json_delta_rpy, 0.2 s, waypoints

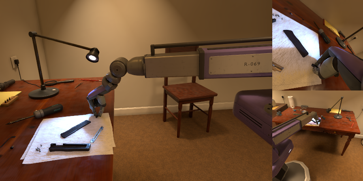R 263 722 776, -1 -3 -100, 36 93 -3, 0, tips 15 40 122, 17 59 122, 6 34 80, -8 29 69, -17 30 62. Camera -491 625 1147, 94 -9 -34, -10 -99 -2

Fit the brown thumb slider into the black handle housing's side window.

{"arm": {"position": {"x": 0.0, "y": 0.5, "z": 12.5}, "thumb": {"thumb_x": -0.2, "thumb_y": 7.0, "thumb_z": -2.3}, "index": {"index_x": 0.1, "index_y": -3.4, "index_z": -0.9}, "middle": {"middle_x": 0.7, "middle_y": -0.9, "middle_z": -2.9}, "ring": {"ring_x": -0.2, "ring_y": 0.0, "ring_z": -1.2}, "little": {"little_x": 0.6, "little_y": 0.2, "little_z": 0.9}}}
